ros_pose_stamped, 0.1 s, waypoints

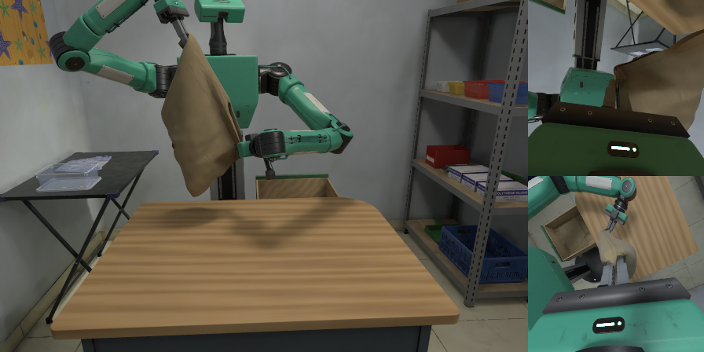R 464 -73 1390, 14 39 -91, 94 -34 0, 5. L 466 79 1036, -84 -45 -31, 47 -88 1, 4. Base. Camera 1657 87 1347, -95 6 -32, 6 100 -2
right_pose: {position: {x: 0.4643, y: -0.0733, z: 1.3899}, orientation: {x: -0.800, y: -0.560, z: -0.174, w: 0.124}}
right_gripper: {position: 0.0050}
left_pose: {position: {x: 0.4662, y: 0.0789, z: 1.0358}, orientation: {x: 0.786, y: 0.194, z: -0.569, w: 0.145}}
left_gripper: {position: 0.0042}
base: {forward: 0.0000, left: 0.0000, turn_left: 0.000}

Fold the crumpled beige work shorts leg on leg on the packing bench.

right_pose: {position: {x: 0.4642, y: -0.0737, z: 1.3908}, orientation: {x: -0.803, y: -0.556, z: -0.176, w: 0.124}}
right_gripper: {position: 0.0000}
left_pose: {position: {x: 0.4661, y: 0.0791, z: 1.0356}, orientation: {x: 0.786, y: 0.194, z: -0.569, w: 0.145}}
left_gripper: {position: 0.0033}
base: {forward: -0.0003, left: 0.0001, turn_left: 0.000}
